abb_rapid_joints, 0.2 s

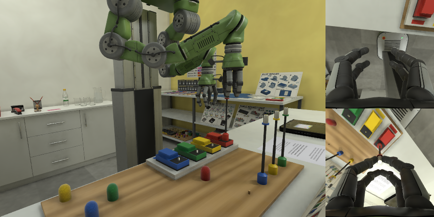R joints -34 -18 82 52 115 154 21, 416 30 986, 0 0 -100, -62 79 0, 5, tips 18 -10 146, 18 11 146, -18 6 145, -18 -4 145. L joints -8 -66 52 123 54 -140 150, 221 180 916, 0 0 -100, -4 -100 0, 49, tips 18 33 147, 18 -32 147, -18 -32 147, -18 32 147. Torso joints 756. Base. Camera 727 -676 1057, -68 71 -17, 72 69 -3
T_ROB_R: MoveAbsJ [-33.9,-18.4,81.7,52.1,114.8,154.2,20.6], vmax, fine, tool0;
T_ROB_R: g_MoveTo 5.3;
T_ROB_R: Set_thumb [18.2,-10.0,145.8];
T_ROB_R: Set_index [18.4,11.3,145.9];
T_ROB_R: Set_middle [-18.4,5.7,145.0];
T_ROB_R: Set_ring [-18.4,-4.1,145.1];
T_ROB_L: MoveAbsJ [-7.6,-65.7,51.6,123.3,54.0,-140.3,149.6], vmax, fine, tool0;
T_ROB_L: g_MoveTo 49.3;
T_ROB_L: Set_thumb [18.4,32.8,146.5];
T_ROB_L: Set_index [18.4,-32.5,146.6];
T_ROB_L: Set_middle [-18.4,-32.5,146.6];
T_ROB_L: Set_ring [-18.4,32.5,146.6];
Set_torso [756.1];
Set_base [0.0,0.0,0.0];

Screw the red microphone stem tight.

T_ROB_R: MoveAbsJ [-32.7,-18.7,81.2,53.2,113.8,155.3,48.6], vmax, fine, tool0;
T_ROB_R: g_MoveTo 0.0;
T_ROB_R: Set_thumb [18.8,10.5,134.1];
T_ROB_R: Set_index [18.4,-19.6,127.9];
T_ROB_R: Set_middle [-18.4,-21.9,127.3];
T_ROB_R: Set_ring [-18.4,23.7,127.3];
T_ROB_L: MoveAbsJ [-7.6,-65.8,51.9,123.3,54.1,-140.5,149.7], vmax, fine, tool0;
T_ROB_L: g_MoveTo 49.6;
T_ROB_L: Set_thumb [18.4,33.2,147.0];
T_ROB_L: Set_index [18.4,-32.4,146.9];
T_ROB_L: Set_middle [-18.4,-32.4,146.9];
T_ROB_L: Set_ring [-18.4,32.4,146.9];
Set_base [0.1,0.1,0.0];
